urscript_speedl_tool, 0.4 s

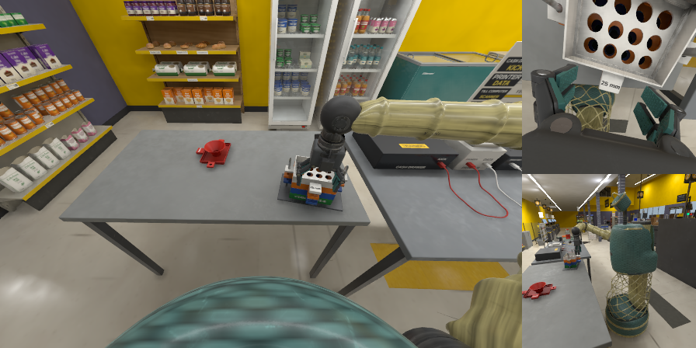R 181 419 382, -1 100 1, 97 1 -23, 100. Base. Head -1 45. Camera 567, 0 71 71, 100 0 0

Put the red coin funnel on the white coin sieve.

speedl(in_tool([0.066, -0.183, -0.082, -0.01, -0.01, 0.46]), a=5)
rq_move(27)
set_base([0.000, 0.000, 0.000])
set_head([0.00, 0.00])
